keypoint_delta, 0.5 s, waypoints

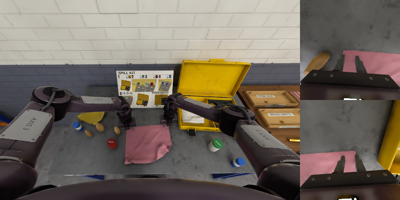R 120 773 375, 0 100 0, 99 0 10, 30. L -145 769 348, 0 100 0, 99 0 10, 32. Base. Head 0 52. Camera 797, 0 79 62, 100 0 0

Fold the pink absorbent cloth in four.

R499509500501501500501501500 L500514501501501500501501501 B500500500
